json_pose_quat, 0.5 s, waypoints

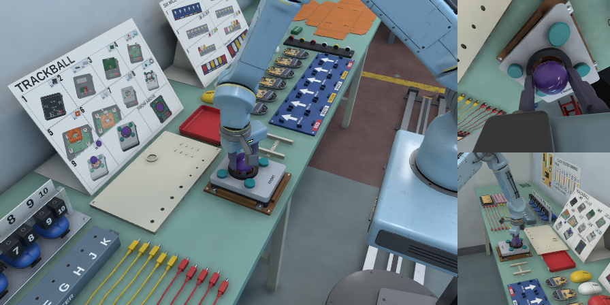R 505 142 75, 0 -1 -100, -50 -87 0, 49. Camera 218 753 680, 34 -68 -65, -90 -44 0
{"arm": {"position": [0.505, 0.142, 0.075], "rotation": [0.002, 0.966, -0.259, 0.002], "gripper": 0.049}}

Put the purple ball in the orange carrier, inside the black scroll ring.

{"arm": {"position": [0.505, 0.142, 0.063], "gripper": 0.039}}
